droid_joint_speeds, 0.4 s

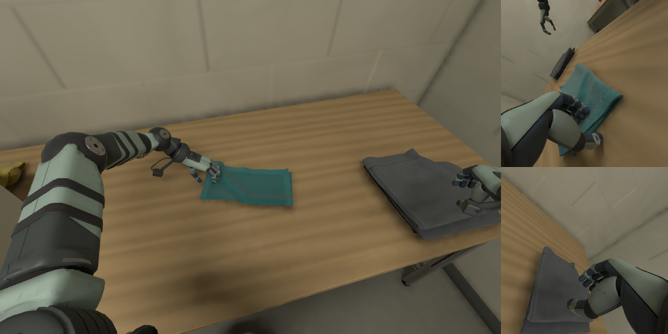R joints 159 33 -3 117 7 13 -31, 544 -322 219, 25 -1 -97, 97 1 25, 33, tips 12 16 104, 17 62 105, 3 62 105, -11 63 102. L joints 97 40 20 56 -30 -55 -89, 552 308 16, 3 -13 -99, -19 97 -14, 36, tips 13 -15 104, 17 -64 105, 3 -64 106, -11 -64 102. Torso joints 709. Base. Head 17 49. Camera 128 23 640, 63 20 -75, 30 -96 0

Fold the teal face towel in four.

[0.01, 0.00, 0.00, 0.01, 0.00, 0.00, 0.00, 0.59, 0.000, 0.000, 0.000, 0.000, 0.000, 0.000, 0.000, 0.000, 0.000, 0.000, 0.000, 0.000, 0.02, 0.00, -0.02, 0.03, 0.00, 0.01, 0.00, 1.00, 0.007, -0.076, -0.024, 0.000, 0.040, -0.009, 0.003, 0.022, -0.006, 0.000, 0.012, 0.000, 0.000, 0.000, 0.000, 0.000, 0.00, 0.00]
